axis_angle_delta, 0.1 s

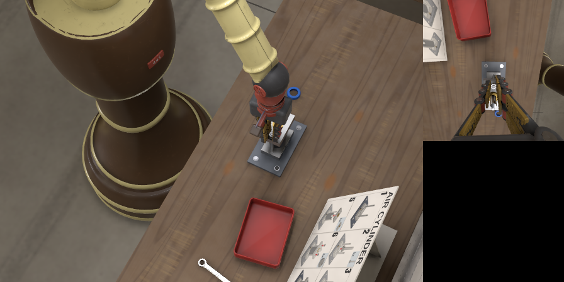R 604 13 142, 0 0 -100, -96 -28 0, 12. Camera 1104 -602 1767, -34 28 -90, 75 66 -8

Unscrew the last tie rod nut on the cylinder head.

position: 0.2 0.2 0.0; rotation: 0.00 0.00 1.00 31.0; gripper: 1.0
